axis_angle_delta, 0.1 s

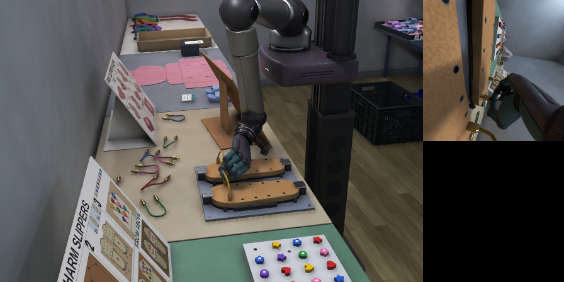R 351 348 61, 81 27 -53, -26 96 9, 0, tips 18 37 106, 19 51 108, 7 44 72, -10 40 63, -21 39 57. Base. Camera 495 1451 689, -10 -90 -42, -99 13 -4

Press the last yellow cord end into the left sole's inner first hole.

position: -0.1 0.0 -0.3; thumb: 0.2 1.8 -1.1; index: 0.4 -1.8 -1.3; middle: 0.0 0.0 -0.3; ring: 0.0 0.0 -0.2; little: 0.1 0.1 -0.3
base: 0.0 0.0 0.0
